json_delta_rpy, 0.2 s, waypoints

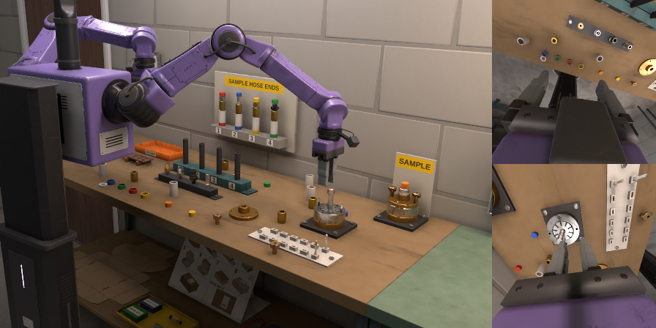R 379 -671 161, 0 0 -100, -99 16 0, 26. L 359 -3 307, 0 0 -100, 0 -100 0, 94. Base. Camera -957 -1215 646, 81 50 -30, 53 -85 2

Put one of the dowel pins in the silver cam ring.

{"right": {"position": {"x": -61.9, "y": -31.9, "z": -21.1}, "rotation": {"roll": 0.1, "pitch": 0.1, "yaw": 0.0}}, "left": {"position": {"x": -0.4, "y": -1.0, "z": 0.3}, "rotation": {"roll": 0.0, "pitch": -0.1, "yaw": 0.0}}, "base": {"forward": 0.1, "left": 0.0, "turn_left": 0.0}}
